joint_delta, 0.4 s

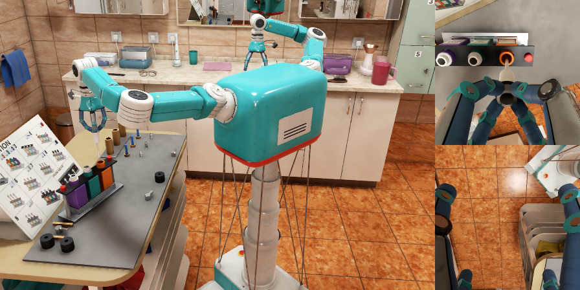R joints 86 77 -54 112 -69 105 149, 390 -300 319, 0 0 -100, 0 100 0, 126, tips 0 -73 123, 72 0 123, 0 72 123, -72 0 123. L joints 121 121 -110 102 -78 100 -20, 286 601 284, 0 1 -100, 93 -37 0, 14, tips 0 13 122, 14 0 122, 0 -15 122, -14 0 123. Torso joints 494. Base. Camera -944 1055 868, 68 -56 -47, -64 -77 0

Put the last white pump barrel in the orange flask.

R499501500501499499500500i500500500r500500500 L486522401538468393496486t500483490i473500481m500526483r528500480 B500500500
